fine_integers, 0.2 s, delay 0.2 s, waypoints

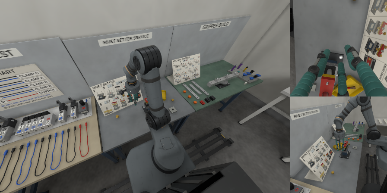R 504 19 191, 0 0 -100, 59 81 0, 43. Camera 11 138 823, 60 -26 -75, -40 -92 0
50373,1879,19121,9789,29846,-72,4319

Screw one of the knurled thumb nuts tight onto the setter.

52119,10936,15121,2951,31198,29,4320
